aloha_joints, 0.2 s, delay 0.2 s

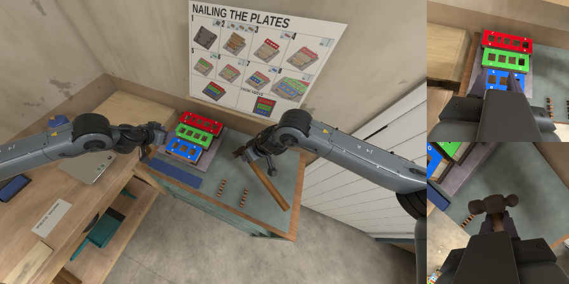R joints 89 33 -92 100 -72 -7 116, 527 -95 158, 20 21 -96, 64 -77 -3, 25. L joints 99 66 -104 120 -45 -26 118, 565 252 223, 67 -20 -71, -29 -96 0, 44. Torso joints 389. Base. Head 8 58. Camera 228 10 728, 53 7 -85, 14 -99 0
[1.724, 1.144, -1.821, 2.098, -0.779, -0.446, 2.067, 0.47, 1.558, 0.581, -1.608, 1.751, -1.257, -0.120, 2.032, 0.26, 0.389, 0.000, 0.000, 0.000, 0.139, 1.011]

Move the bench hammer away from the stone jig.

[1.715, 1.142, -1.826, 2.095, -0.767, -0.452, 2.059, 0.47, 1.581, 0.701, -1.645, 1.820, -1.270, -0.154, 2.272, 0.00, 0.393, 0.000, 0.000, 0.000, 0.139, 1.012]
